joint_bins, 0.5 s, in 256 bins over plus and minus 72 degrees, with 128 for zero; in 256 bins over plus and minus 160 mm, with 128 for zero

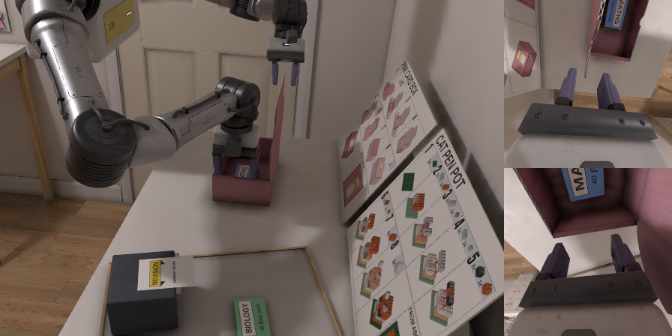R joints 46 52 -65 119 62 -92 -28, 414 -245 904, 0 0 -100, 100 -3 0, 69. L joints 67 30 -73 104 81 -75 -23, 498 31 1017, 1 -44 -90, -100 4 -2, 36. Torso joints 470. Base. Camera 547 -1200 1473, -9 86 -51, 99 12 3

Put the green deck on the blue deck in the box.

124 149 133 115 138 144 92 188 128 128 128 128 128 128 128 99 128 128 128 128
